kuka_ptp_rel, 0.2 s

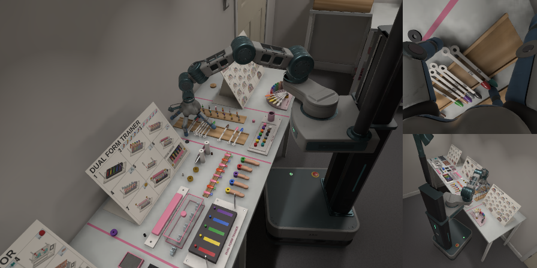R joints 56 -66 63 59 0 58 118, 658 -48 800, 0 0 -100, -31 -95 0, 132, tips 0 -76 157, 123 0 140, 0 75 157, -122 0 140. Torso joints 582. Base. Camera 405 1003 1721, 15 -72 -68, -99 -11 -10

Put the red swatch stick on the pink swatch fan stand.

PTP_REL {A1 -0.03, A2 0.03, A3 -0.96, A4 0.21, A5 0.00, A6 0.75, A7 -0.01}
GRIP(129.7)
